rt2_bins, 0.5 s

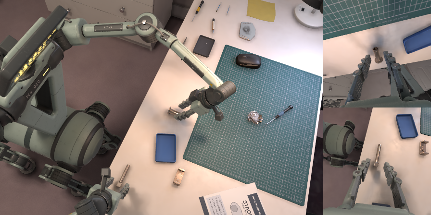R 501 -185 43, 0 54 -84, 100 0 0, 44. L 600 160 44, -47 0 -88, 0 -100 0, 41. Camera 666 -376 1010, -13 47 -87, 93 37 6

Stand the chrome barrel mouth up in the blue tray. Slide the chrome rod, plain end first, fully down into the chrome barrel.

0 128 132 115 128 128 128 189 125 128 115 128 128 128 177
